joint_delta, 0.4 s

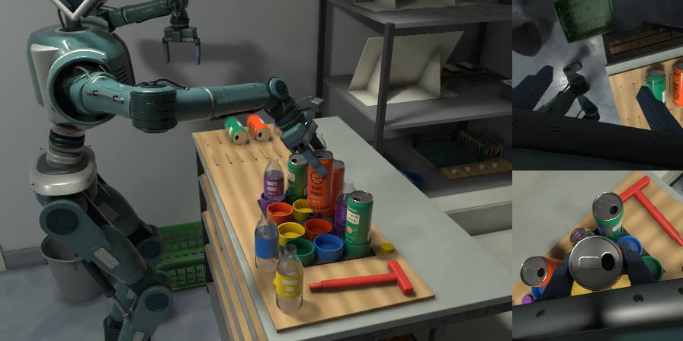R joints 110 67 -116 97 -119 66 -109, 561 -453 221, 52 -33 -79, -54 -84 0, 56. L joints 102 86 -87 111 -84 104 -94, 359 429 260, -1 0 -100, 87 -50 0, 110. Torso joints 392. Base. Camera 130 -1436 763, 23 86 -46, 96 -27 -2

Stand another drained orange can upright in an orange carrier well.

R491499497500491492507498
